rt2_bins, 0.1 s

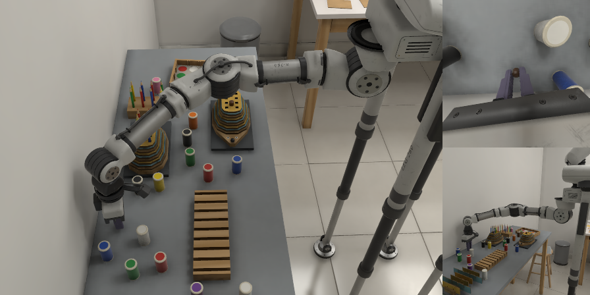R 881 211 27, 0 -1 -100, -16 99 -1, 14. Base. Camera 642 919 1032, -3 -69 -72, -100 4 0

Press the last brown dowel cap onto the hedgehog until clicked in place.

0 128 128 143 128 128 128 230 128 128 128
